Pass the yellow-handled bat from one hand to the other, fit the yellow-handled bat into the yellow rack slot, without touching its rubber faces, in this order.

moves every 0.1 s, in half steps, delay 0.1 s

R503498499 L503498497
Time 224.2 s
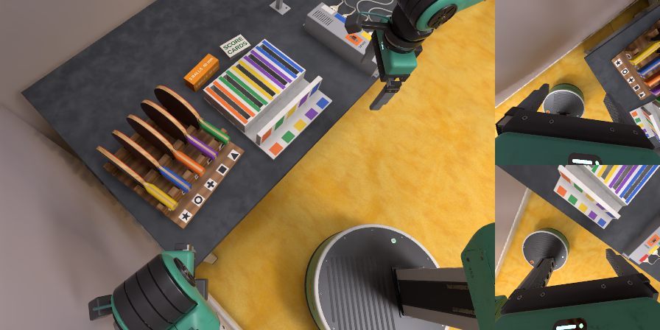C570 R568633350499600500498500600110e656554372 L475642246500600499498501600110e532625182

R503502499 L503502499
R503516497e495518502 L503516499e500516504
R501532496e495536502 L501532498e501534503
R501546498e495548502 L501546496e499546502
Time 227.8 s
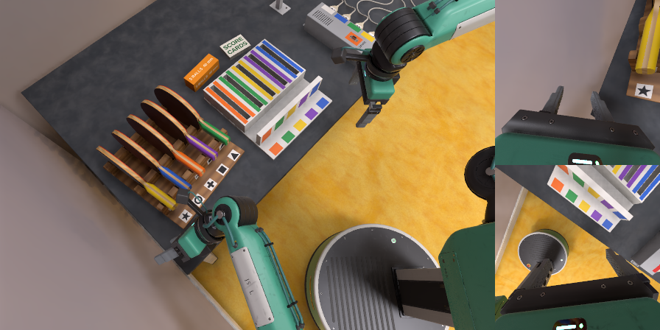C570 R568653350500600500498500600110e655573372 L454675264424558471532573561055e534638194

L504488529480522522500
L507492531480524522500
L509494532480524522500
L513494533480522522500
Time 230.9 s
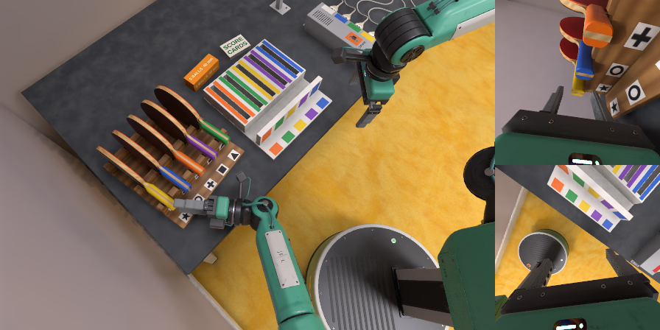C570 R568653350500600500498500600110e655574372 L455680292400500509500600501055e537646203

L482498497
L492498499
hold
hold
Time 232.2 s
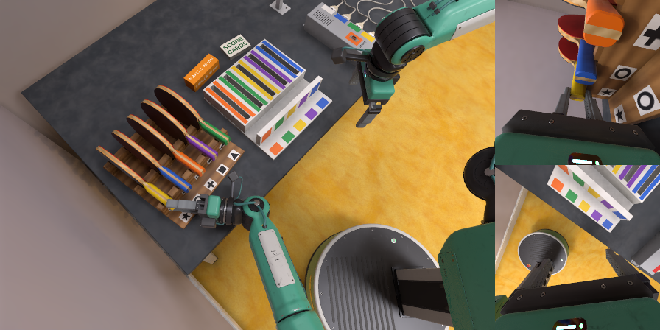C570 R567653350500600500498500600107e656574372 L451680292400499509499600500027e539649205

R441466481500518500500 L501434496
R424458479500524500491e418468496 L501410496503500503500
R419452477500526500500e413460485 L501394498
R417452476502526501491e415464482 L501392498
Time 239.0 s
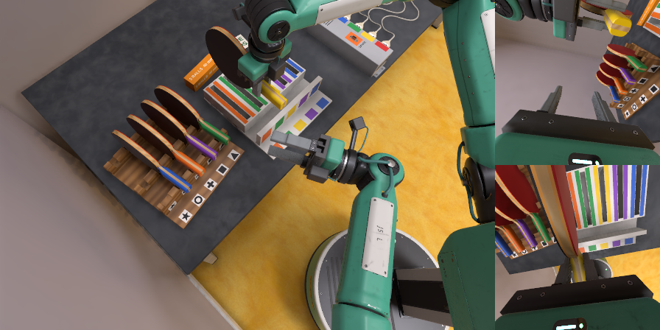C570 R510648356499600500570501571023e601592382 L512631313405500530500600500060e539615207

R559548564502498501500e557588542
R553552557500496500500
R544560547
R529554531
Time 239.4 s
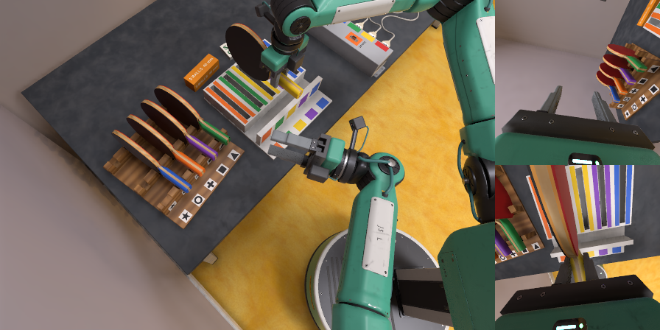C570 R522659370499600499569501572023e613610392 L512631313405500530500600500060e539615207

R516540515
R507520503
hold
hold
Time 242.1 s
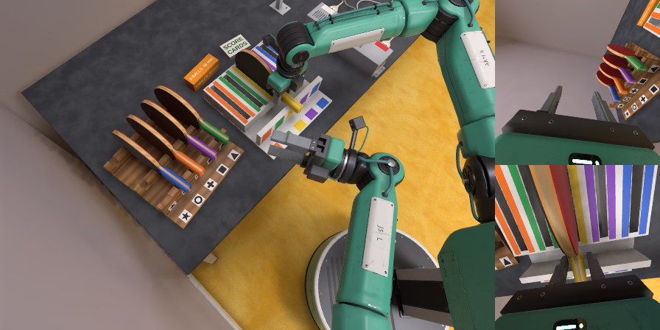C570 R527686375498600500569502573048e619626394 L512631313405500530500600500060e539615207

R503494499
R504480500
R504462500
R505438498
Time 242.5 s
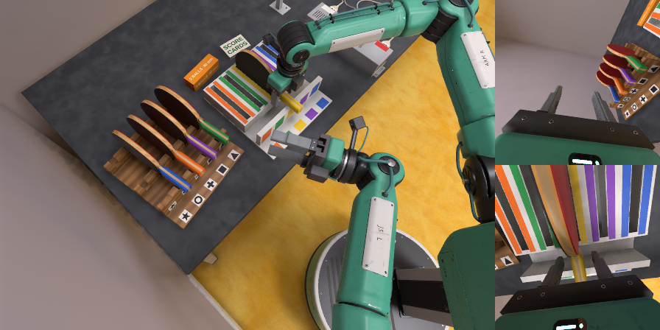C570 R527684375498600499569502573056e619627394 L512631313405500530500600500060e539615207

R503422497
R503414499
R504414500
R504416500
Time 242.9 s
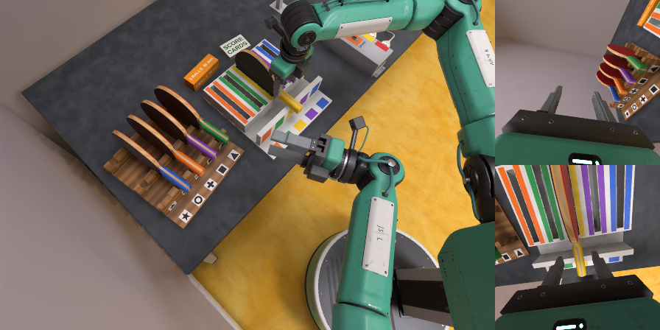C570 R527670375498600499569502573056e619624394 L512631313405499530500600500060e539615207

R504422500e493464495
R503440499e489474496
R503462497e491482496
R503484497
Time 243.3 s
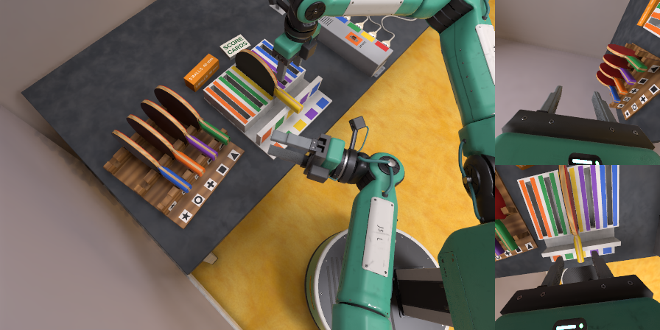C570 R527654375498600499569502573056e618618394 L512631313405499530500600500060e539615207

R503492499
hold
hold
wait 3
R501500498
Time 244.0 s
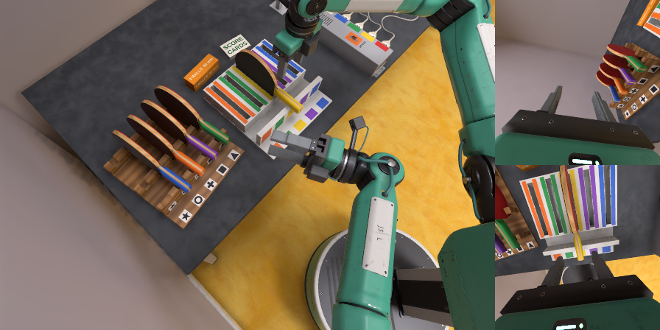C570 R527652375498600499569502573056e618617393 L512631313405500530500600500060e539615207

hold
hold
hold
hold
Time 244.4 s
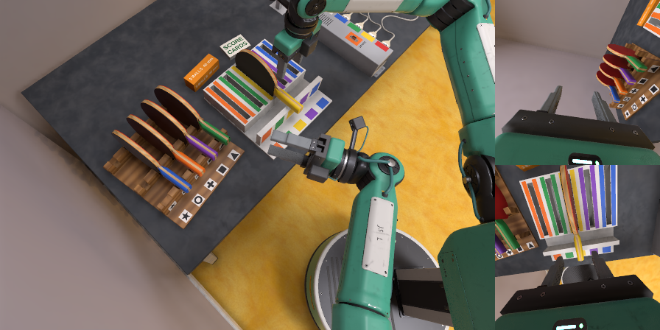C570 R527652375498600499569502573056e618617393 L512631313405500530500600500060e539615207

hold
hold
hold
hold
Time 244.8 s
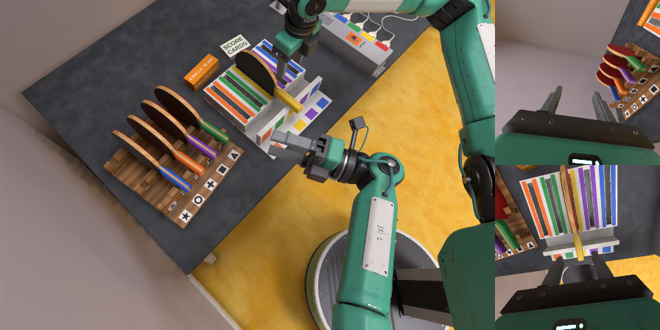C570 R527652375498600499569502573056e618617393 L512631313405500530500600500060e539615207

hold
hold
hold
hold
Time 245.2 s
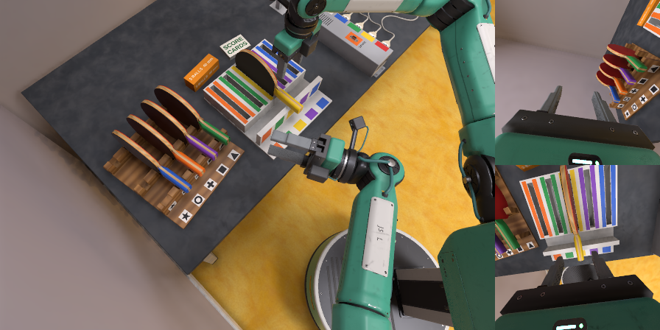C570 R527652375498600499569502573056e618617393 L512631313405500530500600500060e539615207

done
